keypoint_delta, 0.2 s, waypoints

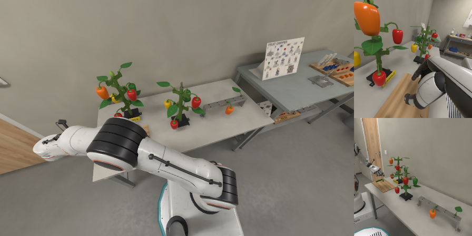R -387 642 374, -6 88 46, 91 -14 38, 32, tips 21 29 177, 21 104 178, 9 62 105, -14 57 94, -30 55 85. Base. Camera 801, 0 80 60, 100 0 0

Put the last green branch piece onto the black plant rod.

R453536483492495501483500500t500500500i500500500m500501500r500500500l500500500
